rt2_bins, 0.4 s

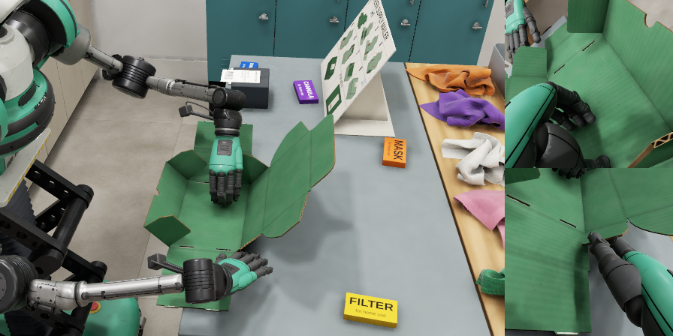R 547 -253 803, 4 11 -99, 38 92 12, 29, tips 56 104 74, 26 143 97, 4 153 102, -18 145 97, -40 123 85. L 488 63 817, 0 -1 -100, -2 100 -1, 44, tips 17 -16 124, 20 -74 125, 4 -77 125, -13 -78 122, -28 -81 109. Base. Camera 638 -1042 1719, -5 80 -60, 100 8 2

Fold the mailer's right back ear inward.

0 108 145 154 107 166 125 176 128 128 128 128 128 128 128 128 128 128 128 128 128 128 128 128 128 128 128 128 128 137 128 128 128 128 128 128 128 128 128 128 128 128 128 128 128 128 128 128
